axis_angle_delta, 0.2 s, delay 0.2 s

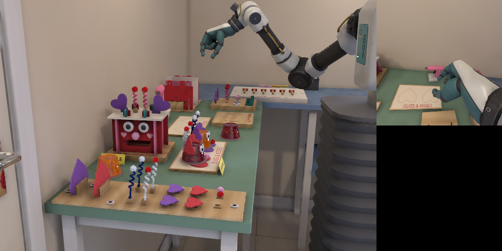R 539 -378 284, 28 30 -91, 90 -41 14, 15, tips 15 26 124, 15 68 125, 6 44 75, -10 40 66, -21 39 60. Base. Camera 420 1201 434, 12 -96 -27, -99 -12 0

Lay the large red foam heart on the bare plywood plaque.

position: 0.1 0.2 0.0; rotation: -0.93 0.18 -0.31 0.2; gripper: 1.4; thumb: 0.0 0.0 0.0; index: 0.0 0.0 0.0; middle: 0.0 0.0 0.0; ring: 0.0 0.0 0.0; little: 0.0 0.0 0.0
base: 4.2 9.9 13.7
